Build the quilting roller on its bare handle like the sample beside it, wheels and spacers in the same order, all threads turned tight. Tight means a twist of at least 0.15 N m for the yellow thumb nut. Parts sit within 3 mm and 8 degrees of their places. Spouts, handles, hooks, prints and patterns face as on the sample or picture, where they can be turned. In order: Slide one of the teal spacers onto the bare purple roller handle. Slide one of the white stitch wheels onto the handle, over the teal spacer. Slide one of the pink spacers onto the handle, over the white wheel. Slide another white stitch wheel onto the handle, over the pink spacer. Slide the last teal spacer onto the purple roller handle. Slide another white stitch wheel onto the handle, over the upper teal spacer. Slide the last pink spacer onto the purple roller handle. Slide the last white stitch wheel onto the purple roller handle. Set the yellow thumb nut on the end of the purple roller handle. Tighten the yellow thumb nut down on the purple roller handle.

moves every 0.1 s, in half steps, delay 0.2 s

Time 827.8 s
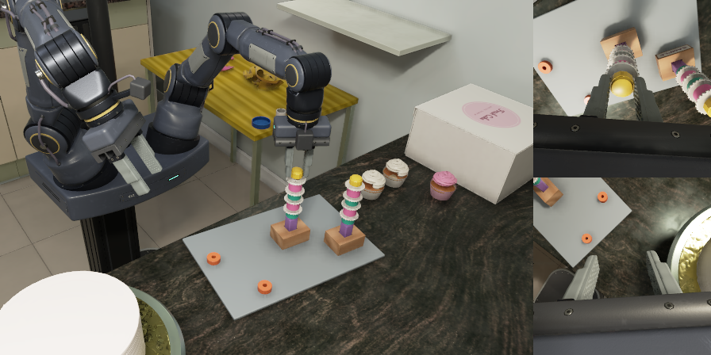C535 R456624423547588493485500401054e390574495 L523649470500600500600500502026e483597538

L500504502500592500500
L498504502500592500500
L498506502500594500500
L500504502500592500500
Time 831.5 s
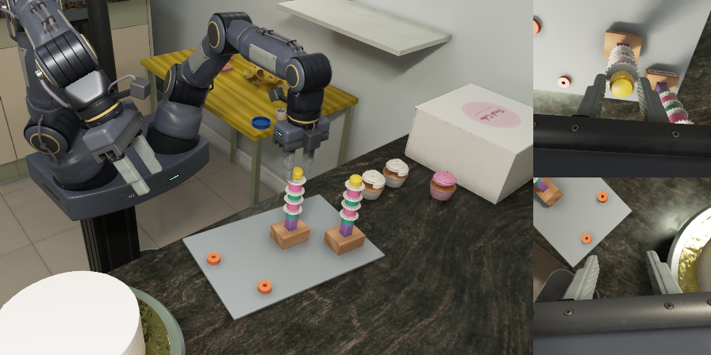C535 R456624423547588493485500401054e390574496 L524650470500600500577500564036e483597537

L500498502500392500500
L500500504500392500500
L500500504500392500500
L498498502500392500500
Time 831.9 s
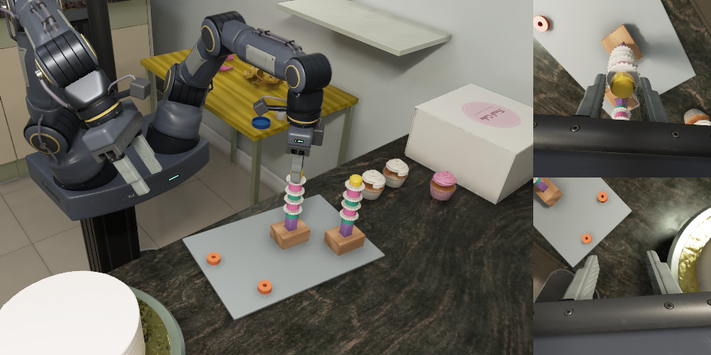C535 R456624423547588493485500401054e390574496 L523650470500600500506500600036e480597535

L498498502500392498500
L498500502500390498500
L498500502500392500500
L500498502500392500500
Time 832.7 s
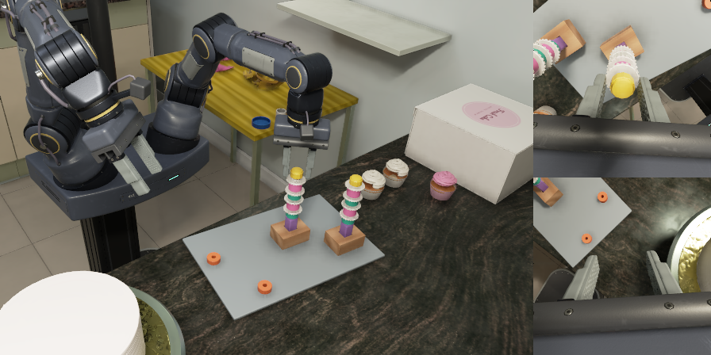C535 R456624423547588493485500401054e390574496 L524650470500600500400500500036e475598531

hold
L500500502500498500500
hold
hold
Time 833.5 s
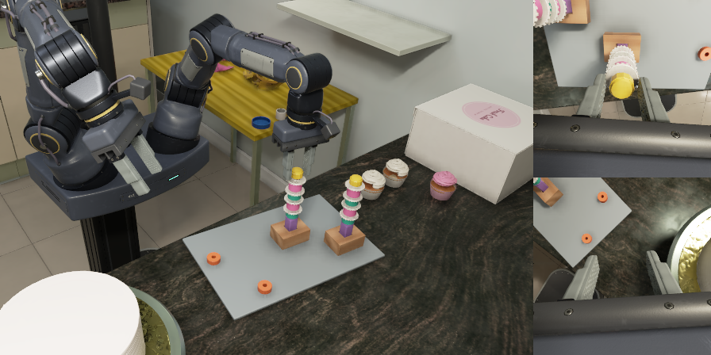C535 R456624423547588493485500401054e390574496 L524650470500600500410500456036e474598531

L500498502500542500500
L500498502500572500500
L500498502500590500500
L500498502500602500500
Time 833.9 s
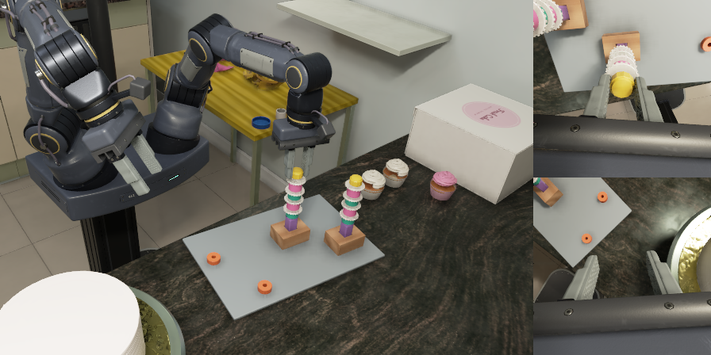C535 R456624423547588493485500401054e390574496 L523650470500600500404500472027e473598530

L498498502498610500500
L498498504498610500500
L500498504498610500500
L500498502500610500500
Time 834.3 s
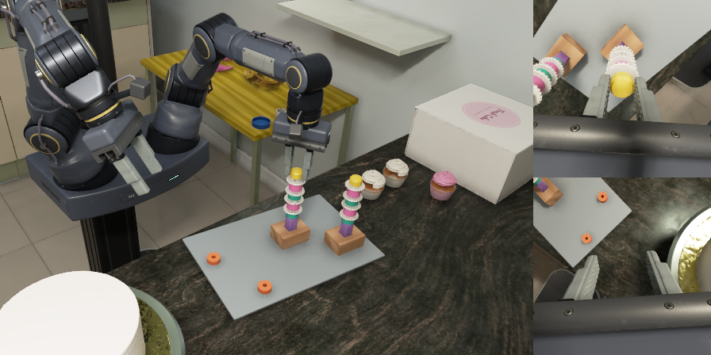C535 R456624423547588493485500401054e390574496 L523650470500600501410499543027e476598532

L500498502500610500500
L498498502500606500500
L498498502498608500500
L498498502498610500500
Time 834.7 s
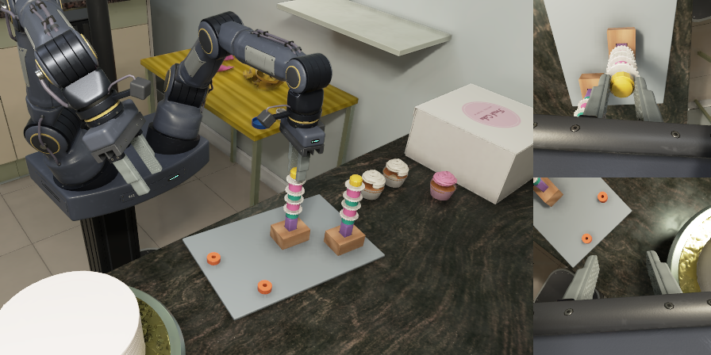C535 R456624423547588493485500401054e390574496 L524650470500600501470499595027e479597534

L500498502500610500500
L500498502500608500500
L498498502500610500500
L498498502500608500500
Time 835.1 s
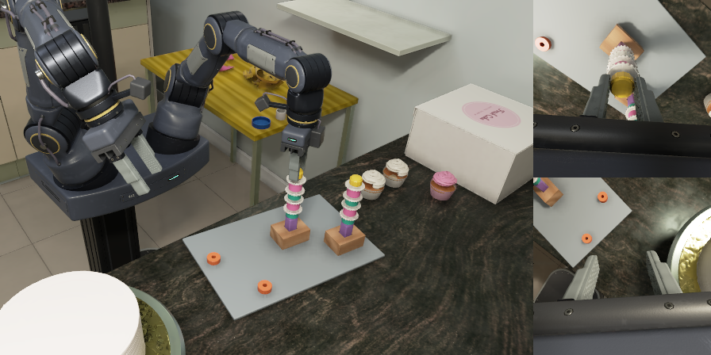C535 R456624423547588493485500401054e390574496 L524650470500600500549500587027e481597536

L498498502500608500500
L498498502500608502500e508504502
L500498502500608502500
L498500502500610500500
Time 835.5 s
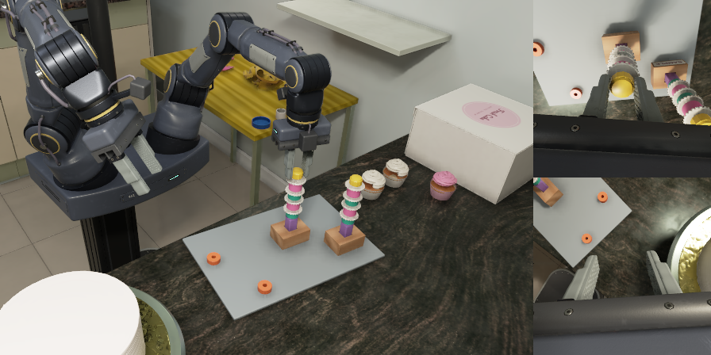C535 R457624423547588493485500401054e390574496 L523650470500600501597500524027e484597538

L498498504500608500500
L498498504500608502500
L500498504500608502500
L498498502500608500500
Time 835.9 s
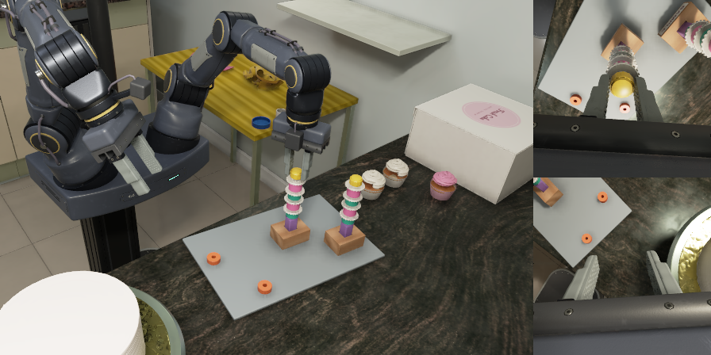C535 R456624423547588493485500401054e390574496 L523650470500600500584500445027e486597539

L498498502500608500500
L498500504500608500500
L498500504500610500500
L500500502500608500500
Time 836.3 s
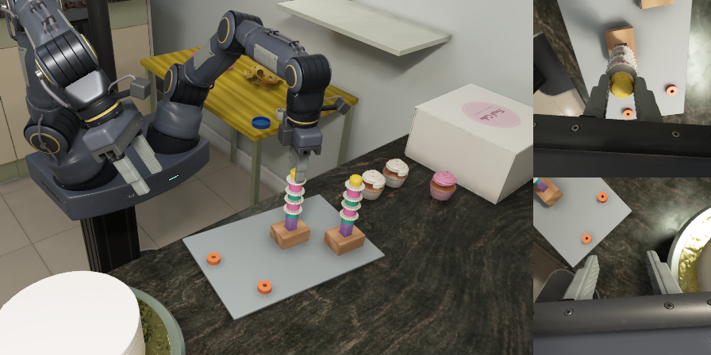C535 R456624423547588493485500401054e390574496 L523650470500600500518500402027e489598541

L500500502500608500500
L500500502500600500500
L498500502500566500500
hold
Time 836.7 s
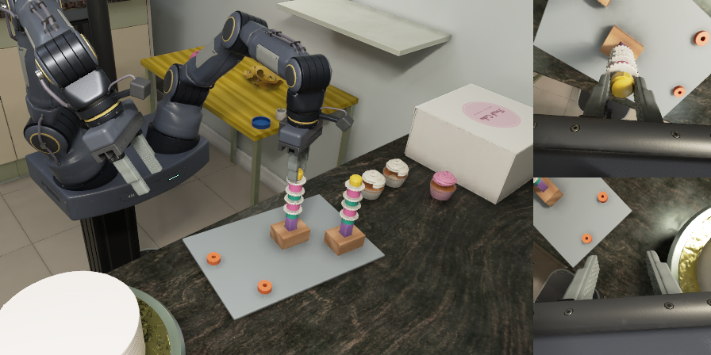C535 R456624423547588493485500401054e390574496 L523650470500600500441500419027e492599542

hold
L500498502500500500500
hold
hold
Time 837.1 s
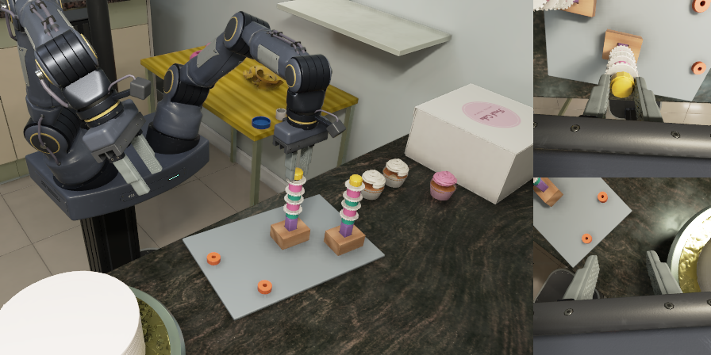C535 R456624423547588493485500401054e390574496 L523650470500600500420500440027e493599542

L498498504500496500510
L498496504500488500500
L498496502500458500500
L498496502500424498500
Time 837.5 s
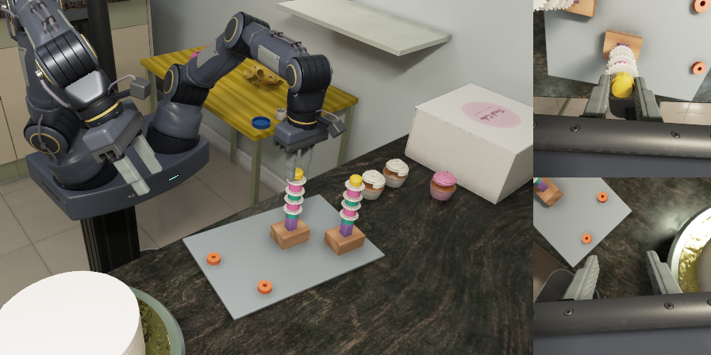C535 R457624423547588493485500401054e390574496 L523650470500600500421500439027e493599542

L498498502500402498500
L500498502500394500500
L500500502500392500500
L498500502500390500500
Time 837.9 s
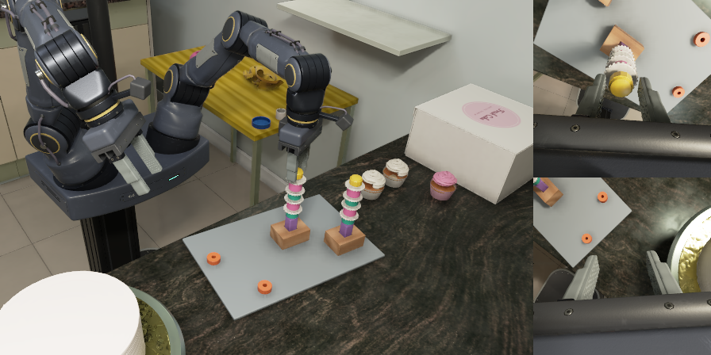C535 R456624423547588493485500401054e390574496 L523650470500600500459500409037e491598542

L498498504500390500500
L498498504500390500500
L498498502500392500500e482498489
L498498502500392500500
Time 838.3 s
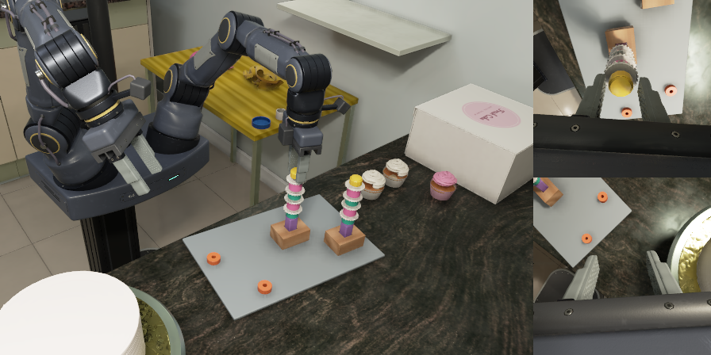C535 R456624423547588493485500401054e390574496 L524650470500600500539500408037e489598540

L500498502500394498500
L500500504500392498500
L498500502500392500500
L498498502500392500500
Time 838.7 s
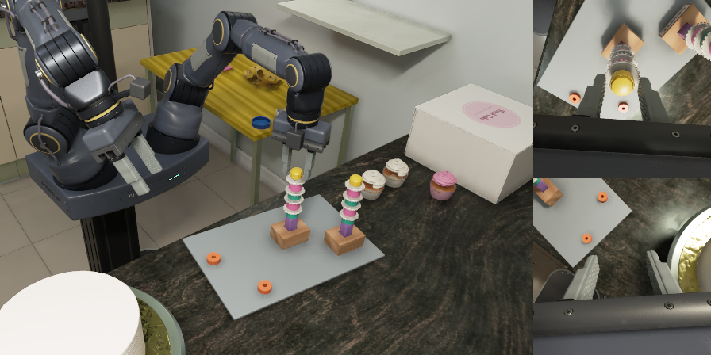C535 R456624423547588493485500401054e390574496 L524650470500600500594500466037e485597539

L500500502500394500500
L498500502498390500500
L498498502498392500500
L498498504500390500500
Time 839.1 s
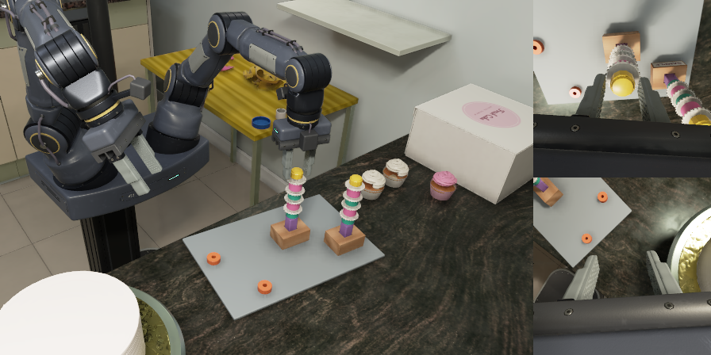C535 R456624423547588493485500401054e390574496 L524650470500600501589500545037e483596537

L500500504500392500500
L500498502500394500500
L498498502500390500500
L498498502500390500500
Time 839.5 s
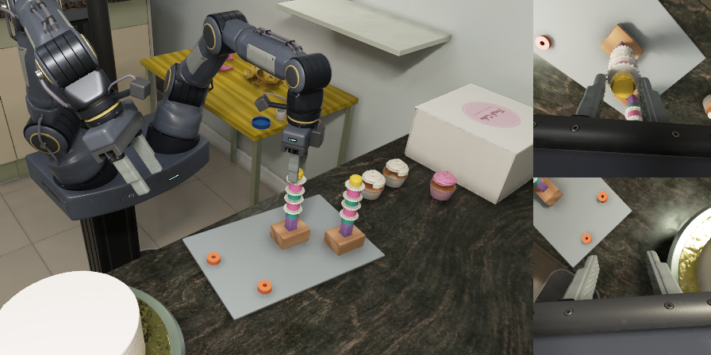C535 R456624423547588493485500401054e390574496 L524650470500600500529500596037e480596536

L498498502500392500500
L500498504500390500500
L500500504500392500500
L500500502500390500500
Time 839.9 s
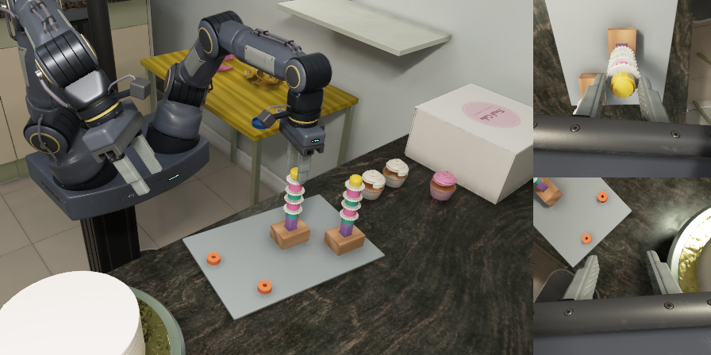C535 R456624423547588493485500401054e390574496 L523650470500600500450500587037e478597534

L498498502500392498500e485508487
L498498502500390498500
L498498504500392500500
L500498504500400500500
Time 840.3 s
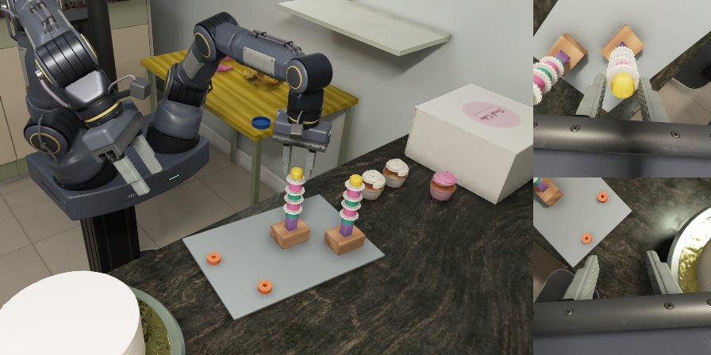C535 R457624423547588493485500401054e390574496 L524650470500600500403500522037e475598532

L500498502500436500500
L498500502498478500500
hold
hold
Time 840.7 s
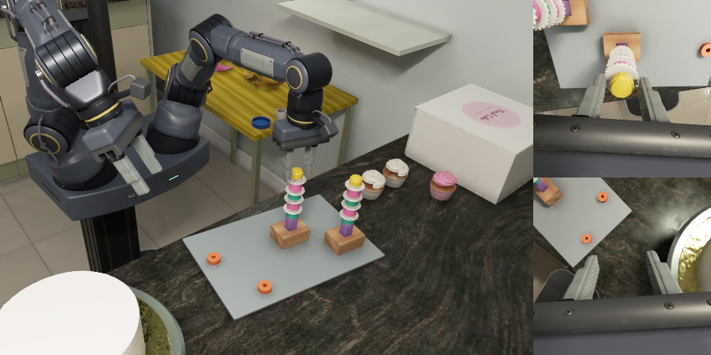C535 R456624423547588493485500401054e390574496 L523650470500600501410500457037e474599530

L500498502500502500463
L500498502500506500500
L500498504500508500500
L500498504500514500500
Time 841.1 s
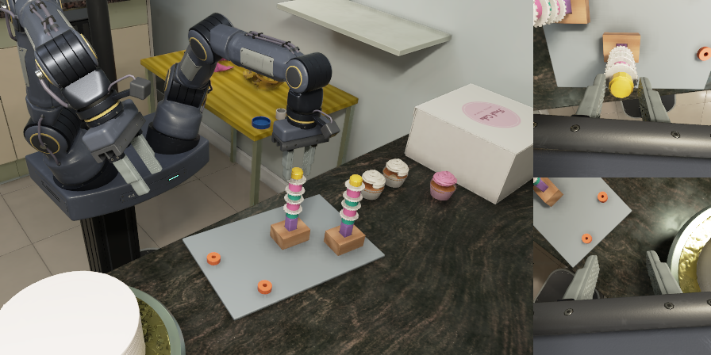C535 R456624423547588493485500401054e390574496 L523650470500600500410500456037e473598531

L498498504500542500500
L498500502500570500500
L498500502500592500500
L500498502500602500500
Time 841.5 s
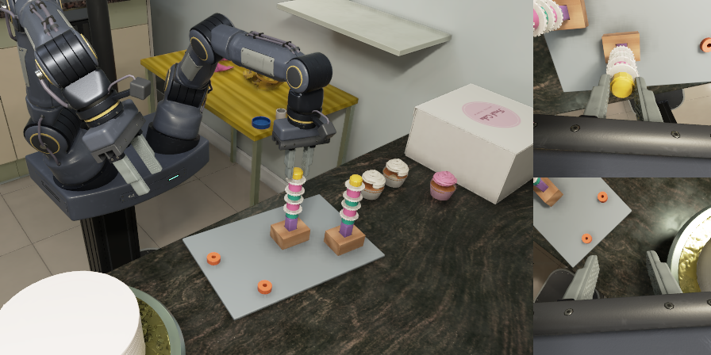C535 R456624423547588493485500401054e390574496 L523650470500600500404500471026e474598531

L500500504500608500500
L500500504500608500500
L500500504500610500500
L500500502500608500500e506502506
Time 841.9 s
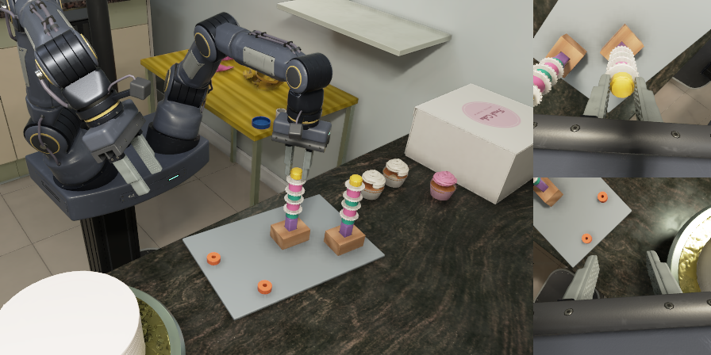C535 R456624423547588493485500401054e390574496 L523650470499600500410499543026e477597533

L500500502498610500500
L500500502498610500500
L500500502500608500500
L498500502500608500500
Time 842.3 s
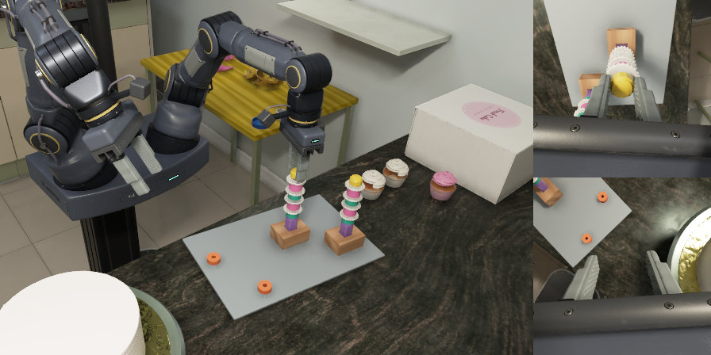C535 R456624423548588493485500401054e390574496 L523650470500600500471499596026e479597534

L498500502498606500500
L500500502498606500500
L500500502500610500500
L498500500500608500500
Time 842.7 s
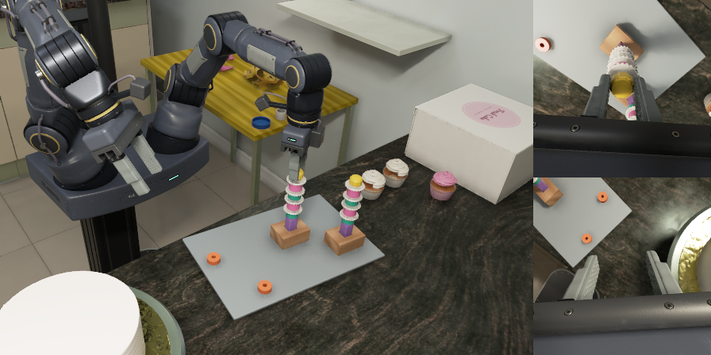C535 R456624423547588493485500401054e390574496 L523650471500600500549500587026e481596536

L498500502500608500500
L498500502500610500500
L500500502500610502500
L500500502500608502500
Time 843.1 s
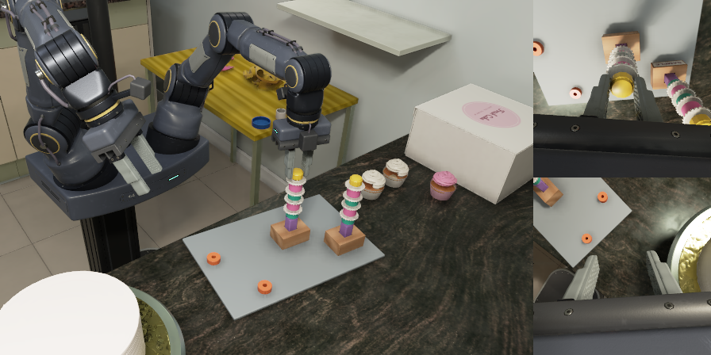C535 R457624423547588493485500401054e390574496 L523650470500600501597499524026e484597538

L498500502500610502500
L498500502500610500500
L498500502500610500500e506502502
L498500504500608502500
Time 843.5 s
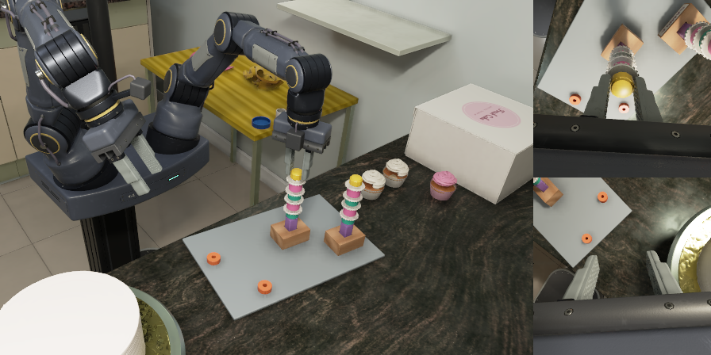C535 R457624423547588493485500401054e390574496 L524650470500600501584500446026e487597539

L498500504500608502500
L498500504500608500500
L498500502500606500500
L498500502500610500500
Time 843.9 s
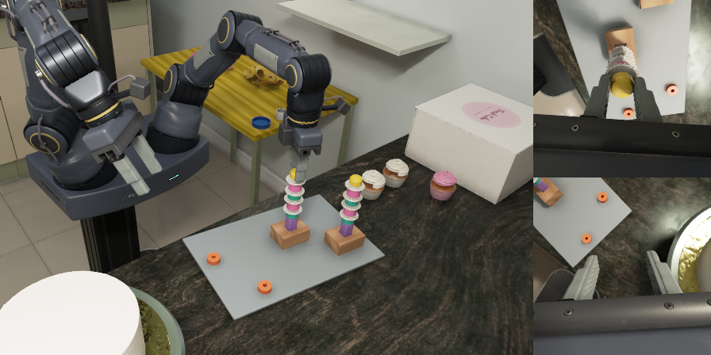C535 R456624423547588493485500401054e390574496 L524650470500600500517500401026e489597541

L498500502500610500500
L500500504500600500500
L500500504500562500500
L500500502500522500500
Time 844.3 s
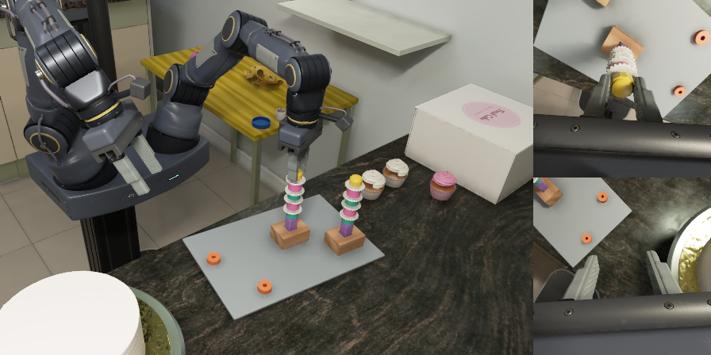C535 R456624423547588493485500401054e390574496 L523650470500600500440500420026e492598542

L498500502
hold
L498500502500498500510
L500498502500496500500
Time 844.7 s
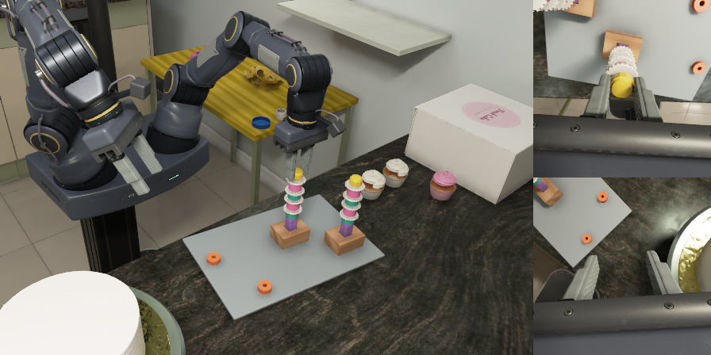C535 R456624423547588493485500401054e390574496 L523650470500600500420500440026e493599542

L500498502500488500500
L498498502500456500500
L498498502500424500500
L498498502500404500500
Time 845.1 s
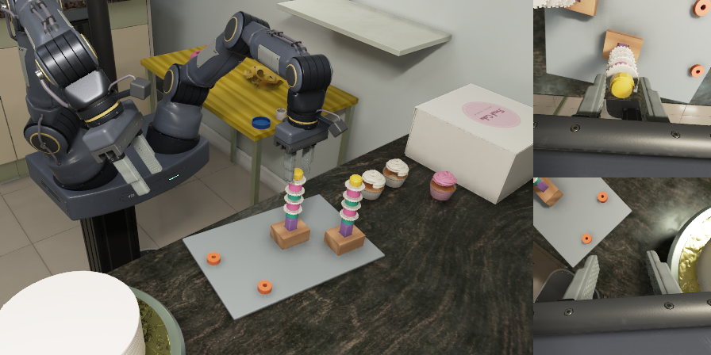C535 R457624423547588493485500401054e390574496 L524650470500600500425500433036e492599542

L498498504500396498500
L498498504500392498500
L498498502500392500500
L500500502500390500500
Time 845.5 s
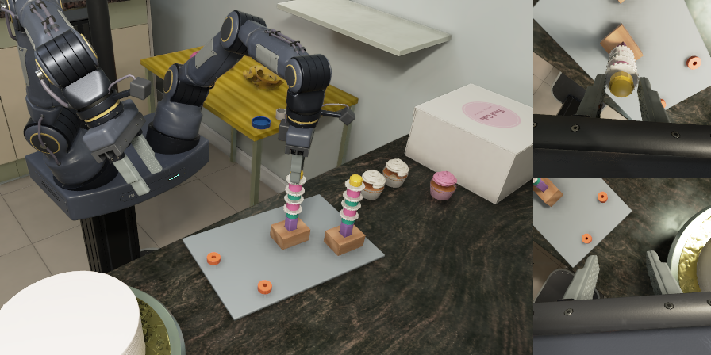C535 R457624423547588493485500401054e390574496 L523650470500600500488500401036e490598541

L500500502500390500500
L498498502500390500500
L498498502500390500500
L500498504500394500500
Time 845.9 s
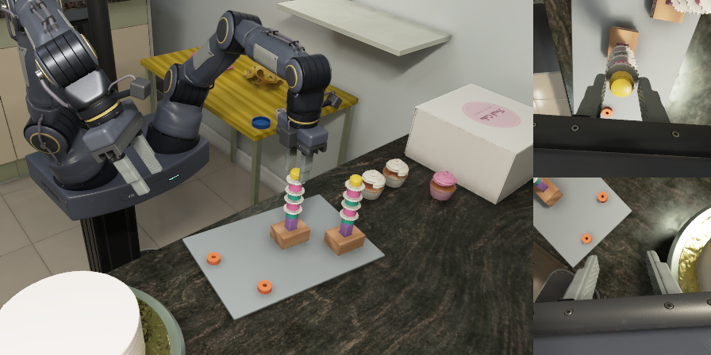C535 R457624423547588493485500401054e390574496 L524650470500600500565500424036e488597540

L500498502500392500500
L498498502500392500500e481502487
L498500502500392500500
L498498502500390498500
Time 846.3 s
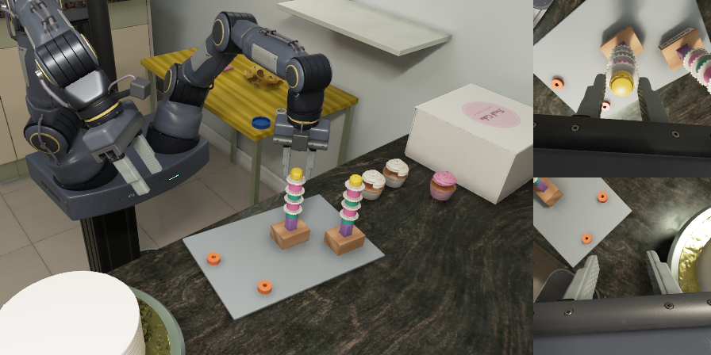C535 R457624423547588493485500401054e390574496 L524650470500600500600500495036e486597539

L500498504500392498500
L498500504500390500500
L498500502500390500500
L498498502500392500500
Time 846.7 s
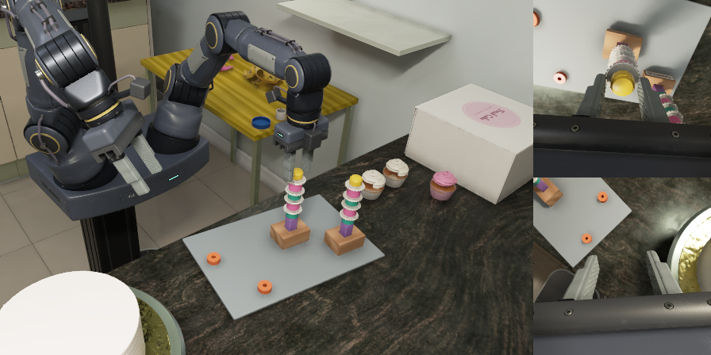C535 R456624423547588493485500401054e390574496 L523650470500600500572500569036e482596537

L500498502498394500500
L500498504498390500500
L498498504500390500500
L498498502500392500500
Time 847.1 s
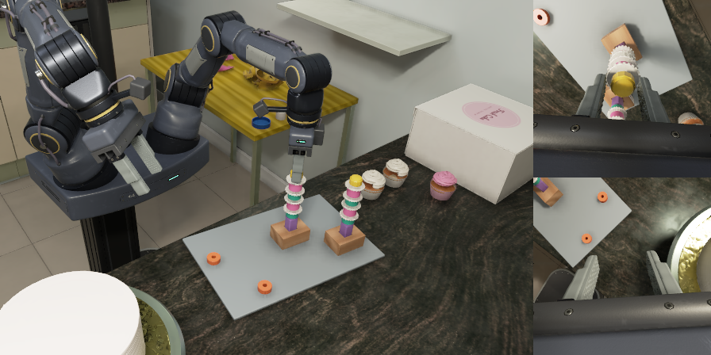C535 R456624423547588493485500401054e390574496 L524650470500600500499500600036e480597535

L500500502500390500500
L500500502500390500500
L498498502500392500500
L498498502500392498500
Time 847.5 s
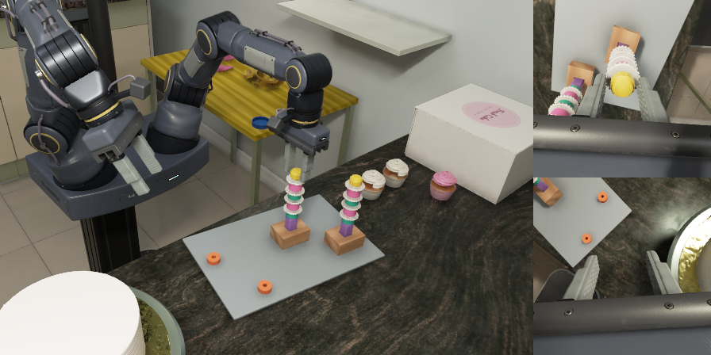C535 R456624423547588493485500401054e390574496 L524650470500600500426499567036e477597534

L498498502500392498500
L500500504500392500500
L500500504500398500500
L498498502500436500500
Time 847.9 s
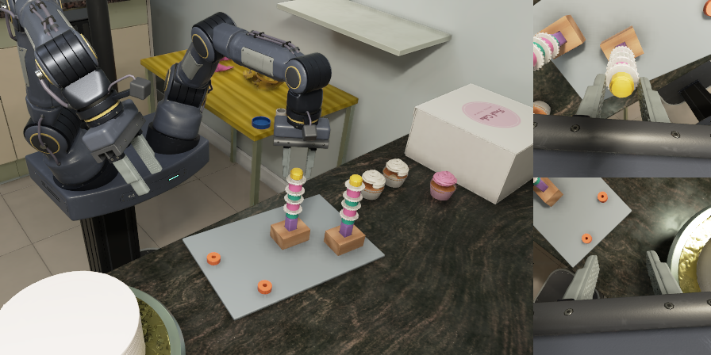C535 R456624423547588493485500401054e390574496 L523650470500600500400500492036e475598532

hold
hold
L500500504500500500500
L500500504500500500494
